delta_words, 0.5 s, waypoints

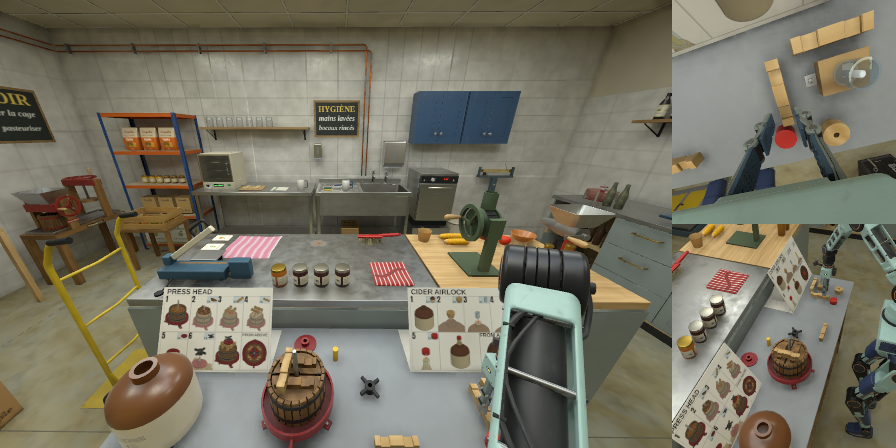R 460 746 416, 0 100 -1, 100 0 -3, 36. Base. Camera 817, 0 37 93, 100 0 0

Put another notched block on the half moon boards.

R right 3 down 33 away 4
